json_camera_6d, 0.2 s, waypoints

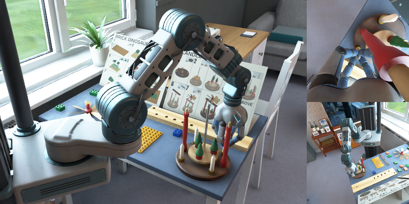R 268 143 1102, -1 88 47, -76 -31 57, 8, tips 0 -13 157, 14 0 157, 0 14 157, -14 0 157. Base. Camera 757, 0 -87 -50
{"arm": {"position": [0.268, 0.143, 1.102], "rotation": [-0.651, 0.350, -0.674, -0.759, -0.315, 0.570], "gripper": 0.008, "thumb": [0.000, -0.013, 0.157], "index": [0.014, 0.000, 0.157], "middle": [0.000, 0.014, 0.157], "ring": [-0.014, 0.000, 0.157]}, "base": [0.000, 0.000, 0.000]}

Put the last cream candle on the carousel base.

{"arm": {"position": [0.268, 0.145, 1.103], "rotation": [-0.650, 0.348, -0.676, -0.760, -0.313, 0.570], "gripper": 0.014, "thumb": [0.000, -0.017, 0.157], "index": [0.017, 0.000, 0.157], "middle": [0.000, 0.018, 0.157], "ring": [-0.017, 0.000, 0.157]}, "base": [0.000, 0.000, 0.000]}
